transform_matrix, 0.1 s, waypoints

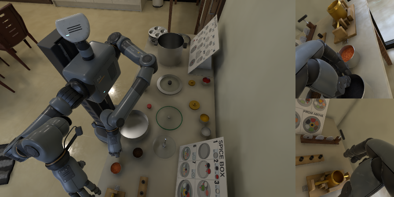R 354 -487 308, 0 1 -100, 83 -55 0, 96, tips 17 -13 122, 29 106 123, 6 107 125, -18 107 121. L 318 -332 69, -1 -1 -100, -54 84 0, 0, tips 17 -45 120, 24 -57 124, 6 -55 122, -13 -42 57. Base. Camera 596 -439 898, -24 49 -84, 92 38 -5
right matrix: 0.551 0.834 -0.001 0.354 0.834 -0.551 0.005 -0.487 0.004 -0.004 -1.000 0.308; gripper: 0.096; thumb: 0.017 -0.013 0.122; index: 0.029 0.106 0.123; middle: 0.006 0.107 0.125; ring: -0.018 0.107 0.121
left matrix: -0.843 -0.538 -0.005 0.318 -0.538 0.843 -0.008 -0.332 0.009 -0.004 -1.000 0.069; gripper: 0.000; thumb: 0.017 -0.045 0.120; index: 0.024 -0.057 0.124; middle: 0.006 -0.055 0.122; ring: -0.013 -0.042 0.057
base: 0.000 0.000 0.000

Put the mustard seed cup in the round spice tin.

right matrix: 0.538 0.843 0.000 0.354 0.843 -0.538 0.005 -0.487 0.004 -0.003 -1.000 0.308
left matrix: -0.843 -0.538 -0.005 0.320 -0.538 0.843 -0.006 -0.327 0.007 -0.003 -1.000 0.106; thumb: 0.022 -0.071 0.104; index: 0.022 -0.038 0.115; middle: 0.006 -0.041 0.115; ring: -0.013 -0.041 0.058
